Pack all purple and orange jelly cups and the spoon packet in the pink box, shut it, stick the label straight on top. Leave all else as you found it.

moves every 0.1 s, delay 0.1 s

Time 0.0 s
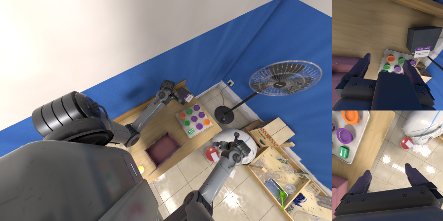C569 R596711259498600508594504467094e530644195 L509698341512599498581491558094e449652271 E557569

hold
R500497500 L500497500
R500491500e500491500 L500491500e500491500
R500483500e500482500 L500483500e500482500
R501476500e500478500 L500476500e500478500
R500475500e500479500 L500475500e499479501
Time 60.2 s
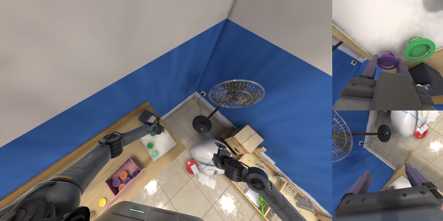C566 R579691265507591542485542411094e625616175 L486759319504596527401500515053e436640267 E510566

L500484500
L498473497
L495464490
L489461479
L484463469500498500500
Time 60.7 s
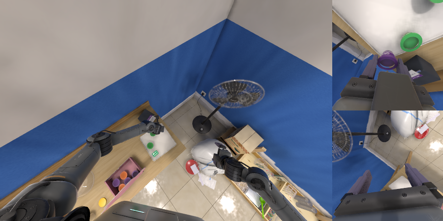C566 R579691265507591542485542411094e625616175 L485745316504596528401500515053e424639268 E510566

L479468460500497500500
L475472455499497500500
L471479454499497500500
L468485455500497500500
L464492453500497500500
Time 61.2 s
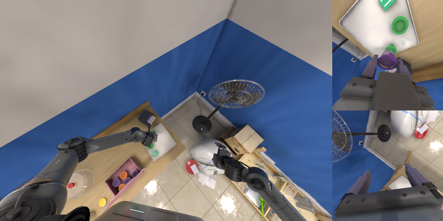C566 R579691265507591542485542411094e625616175 L472730294503596528401500510053e398635260 E510566

L461496453500497500500
L460499453500497500500
L460501454499497500500
L461503454499497500500
L461506454500497500500
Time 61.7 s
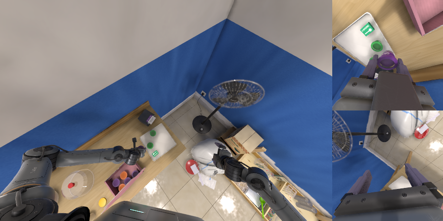C566 R579691265507591542485542411094e625616175 L451728268501596527400500504053e378624250 E510566

L461511454500497500500
L462514457501497500500
L466515462501497500500
L471514467500497500500
L480511477500498500500
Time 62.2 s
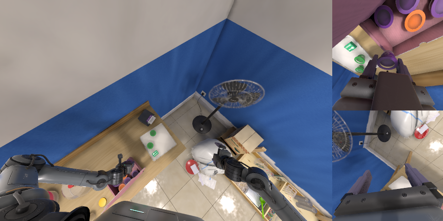C566 R579691265507591542485542411094e625616175 L431735244500596528400500499053e369619242 E510566

L488507486
L495503494
hold
hold
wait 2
L500507500
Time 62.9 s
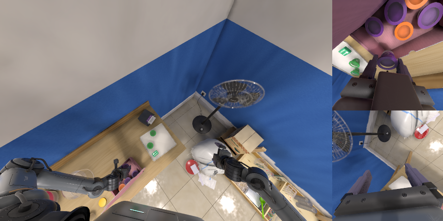C566 R579691265507591542485542411094e625616175 L426737239499596528400500498053e369619239 E510566

L500516500
L501527500
L501535501
L501535500
L500530499
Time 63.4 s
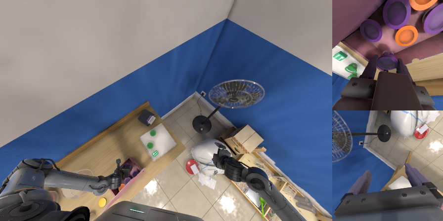C566 R579691265507591542485542411094e625616175 L426751239499596528400500498053e376628238 E510566

L500521500
L500513501500500500510
L500506500500499500508
hold
hold
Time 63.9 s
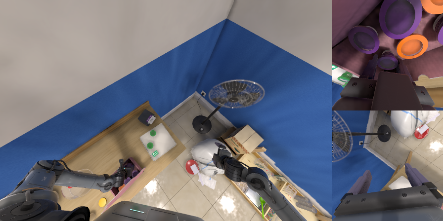C566 R579691265507591542485542411094e625616175 L426759239499596528400500497057e379632237 E510566

hold
hold
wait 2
L500494499500501500500
L499486498
L500473499499501500500
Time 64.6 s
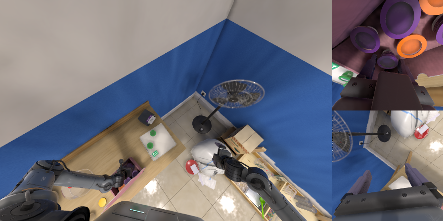C566 R579691265507591542485542411094e625616175 L426757239499596528400500498061e379631237 E510566

L502463503499502500500
L510461513499507500500
L521465522499512501496
L533473532498517501500
L541482536497522501495
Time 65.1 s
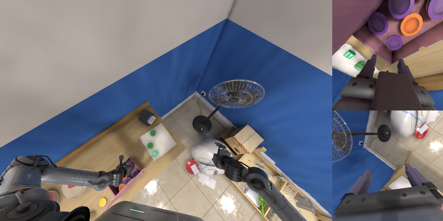C566 R579691265507591542485542411094e625616175 L435738247503597525401499515061e371620243 E510566

L547490536496525502500
L549497531496526502500
L551506523496525501500e535519528
L551514514496525502500
L549520506496523502500
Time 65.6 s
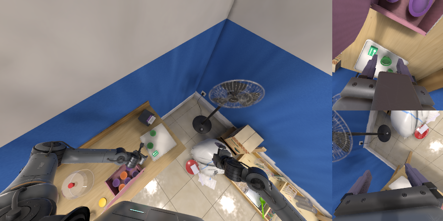C566 R579691265507591542485542411094e625616175 L459737262509598516417499555056e382625255 E510566

L544522500496520501500
L531517498497514501500
L518510499499509501500
L507504499
L502501500
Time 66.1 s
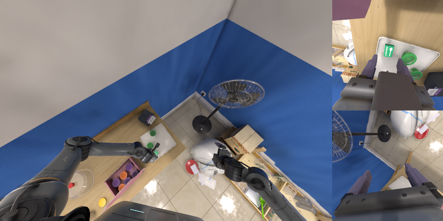C566 R579691265507591542485542411094e625616175 L477746262510599509436500577056e402635262 E510566

hold
hold
hold
L499506501500500500497
L500513502500499500493
L501521503500498500500
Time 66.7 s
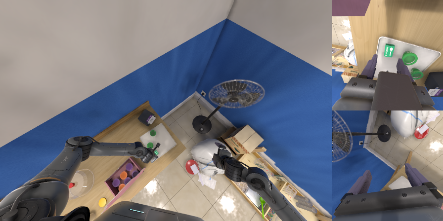C566 R579691265507591542485542411094e625616175 L477747262511599509436500577056e403635262 E510566

L501527503500497499492
L501528503
L502525502
L503518502500500500500
L501512501
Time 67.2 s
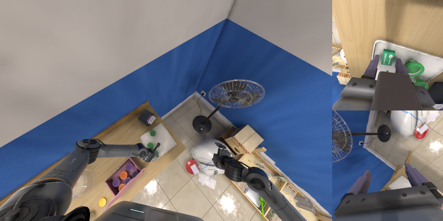C566 R579691265507591542485542411094e625616175 L477760264511599509433500575048e410640260 E510566

L500506501
hold
hold
L500500500500500500481
hold
hold
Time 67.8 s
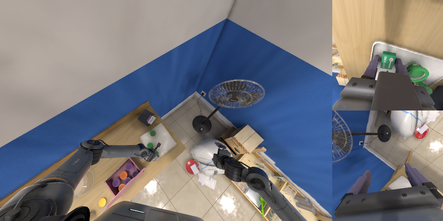C566 R579691265507591542485542411094e625616175 L478763265511599509433501575048e413641260 E510566

hold
hold
hold
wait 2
L500493500
L499485500
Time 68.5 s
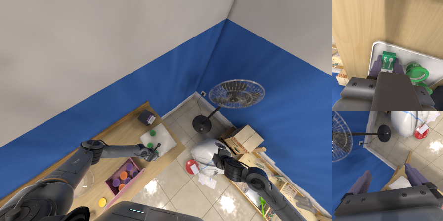C566 R580691265507591542485542411094e625616175 L478762264511599509433501575032e412641260 E510566

L497474500
L493464499500499501500
L485458499
L477457497500499500500
L468459494500499500500
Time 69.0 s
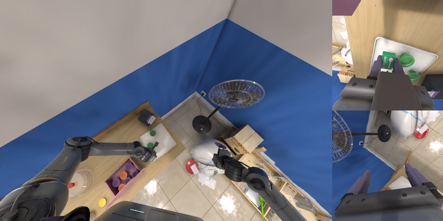C566 R579691265507591542485543411094e625616175 L472743264510599509433500574032e397633262 E510566

L462464491500499500500
L458473486500498500500
L457482480
L457493473500499500500
L457503468500498500500
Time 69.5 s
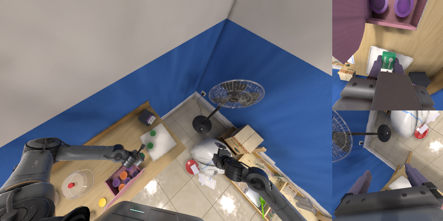C566 R579691265507591542485542411094e625616175 L452730256510599510431500572032e379620258 E510566

L458510465
L459514462500499500500
L460516461500498500500
L461516461
L465515465500499500500
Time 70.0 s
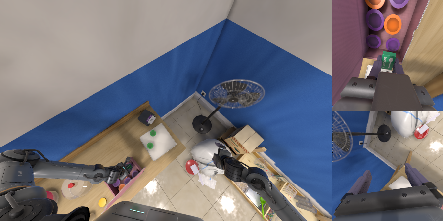C566 R579691265507591542485542411094e625616175 L429736236510599510429500570032e367613246 E510566

L470512471500499500500
L479509481
L488505488
L495502495
hold
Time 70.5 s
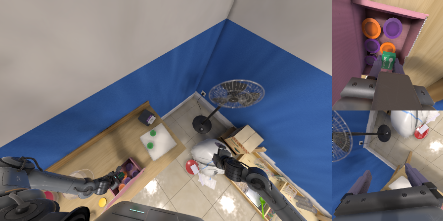C566 R579691265507591542485542411094e625616175 L417741224510599510428500569032e365613240 E510566

L500500500
hold
hold
hold
L500507500500499500500
L500514500
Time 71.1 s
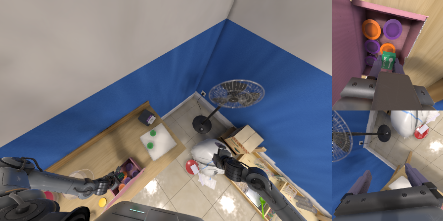C566 R579691265507591542485542411094e625616175 L417742224509599510428500569032e365613240 E510566

L501522500
L501527500
L501523500
L500514500500500500507
L500506500
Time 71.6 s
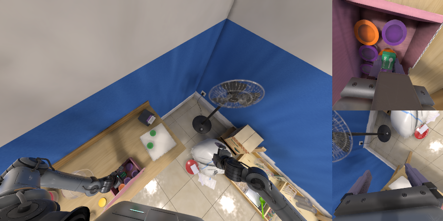C566 R580691265507591542485542411094e625616175 L417753224509599510427500569032e370621239 E510566

L500502500
hold
hold
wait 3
L499495499
L499488500500499499500
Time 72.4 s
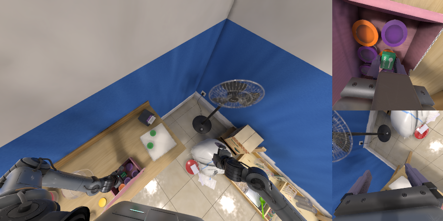C566 R579691265507591542485542411094e625616175 L417754224509599510427500569039e371623239 E510566

L502478504500497498500
L506469511499493497500
L511462521498488495500
L515459529497483492497
L519459535497479490500
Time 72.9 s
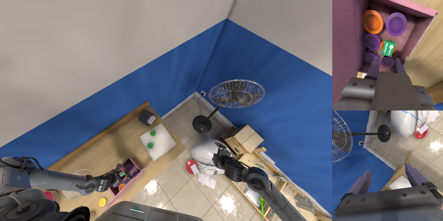C566 R579691265507591542485542411094e625616175 L421738230514598510418506557039e362608240 E510566

L521460538497477489500
L522459539497476489500
L522459539496476489500
L522459538496477489500
L522459538496477489500
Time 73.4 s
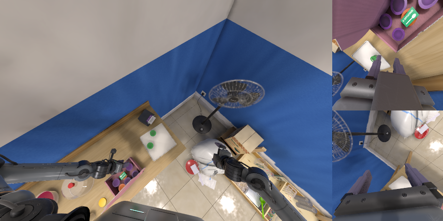C566 R579691265507591542485543411094e625616175 L432715251529595513405527516036e357593241 E510566

L522459538496476489500
L522459538497476489500
L522459538497476489500
L522460538496476489500
L520463534497479490500
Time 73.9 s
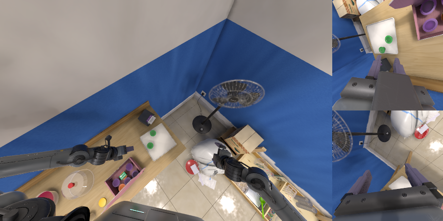C566 R579691265507591542485542411094e625616175 L444693272540589524415545472036e355586241 E510566

L516469529497482492500
L511479520498487494500
L507487512499492496500
L503494505
hold
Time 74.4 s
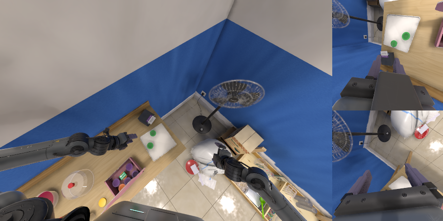C566 R579691265507591542485542411094e625616175 L450680283543585531431553451036e355584243 E510566

hold
hold
L500500500
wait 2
B499501502
B498502508
B496503516
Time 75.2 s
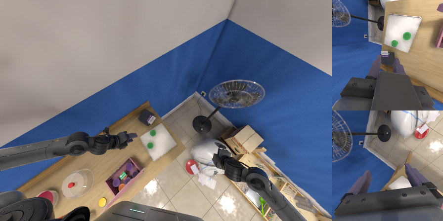C566 R579691265507591542485542411094e625616175 L450680283543585531432553450036e355584241 E510566

B494504525
B492505533
B490507541
B488508548
B486509555
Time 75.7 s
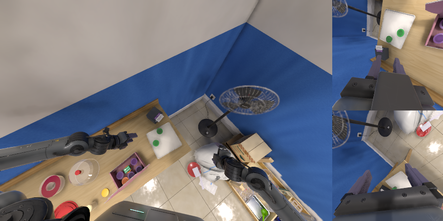C566 R577688261507591542485542411094e623613169 L448677279543585531432553450036e354581240 E510566

B484510561
B483511566
B482511571
B481511575
B480512578
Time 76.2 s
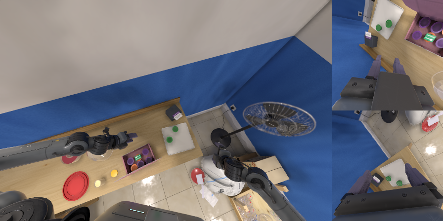C566 R577688264506591542487542410094e626613171 L448677279542585532433553449036e356581240 E510566

B479513579
B479513580
B479512581
B480512580
B480512579
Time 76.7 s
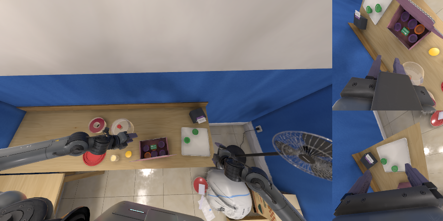C567 R571691264505591542490542410094e622615176 L441679275541585534434553447036e348584228 E510566

B481512576
B482511572
B483511568
B484510563
B485509557
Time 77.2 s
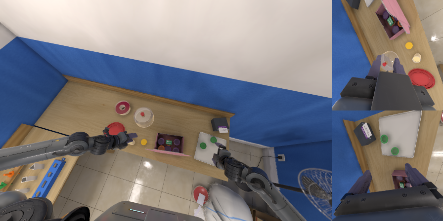C566 R578689265506591542486542410094e626614173 L449677281543585532432553449036e356582242 E510566

B487508551
B489507543
B491506536
B493505528
B496504520
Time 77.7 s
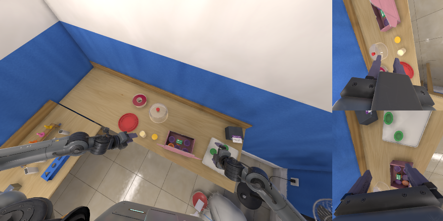C566 R578684262507591542484542411094e624609171 L449673281543585531431553451036e355577242 E510566

B498502511
hold
hold
hold
hold
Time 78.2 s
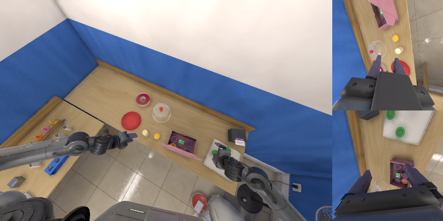C566 R577686261508591542483542411094e621610170 L448674281544585530431553452036e352579241 E510566

hold
R496505497497501502491 L506505500498498501500
R491513493493503505467 L514512499494494503500
R484523487487505508500 L526520498490490504500
R477530482482506511460 L534527497487487506497
R475532481481507512460e479530526 L538530498485485507500
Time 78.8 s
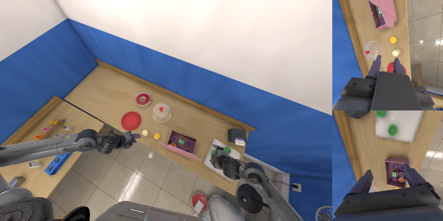C566 R573691257503595532477531408080e617618173 L454679281538589526433546442036e357588249 E510566

R477530482482507511466e489517527 L540530498484485508500
R483522486486505508500e496508523 L540530496484485508500
R490513491491503505500e499504515 L540530496485484508500
R495506495 L538529495485485507500
R499502498499500501500 L535526495486486506500
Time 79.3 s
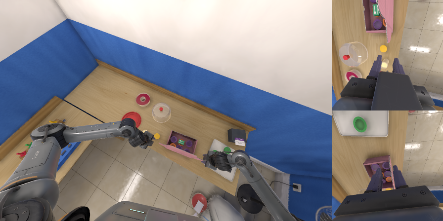C566 R562705249488599505464500407032e611627184 L476696279520598508450517415033e388612271 E510566

R500500500 L526519497490490505500
L517512498494494503500
L507505499497497501500
hold
hold
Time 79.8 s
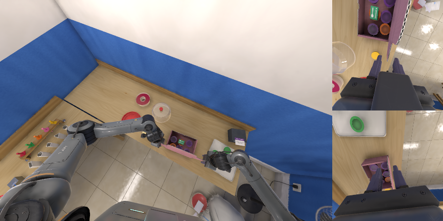C566 R562705249487599504464499407032e611627185 L488705277513599494464499407033e408620276 E510566

hold
hold
R500505500500500500497 L500506500500500501495
R500512500500500500490 L500512500500500501487
R500520500499500500500 L500520500
R499525500499500500486 L500525500500500500486
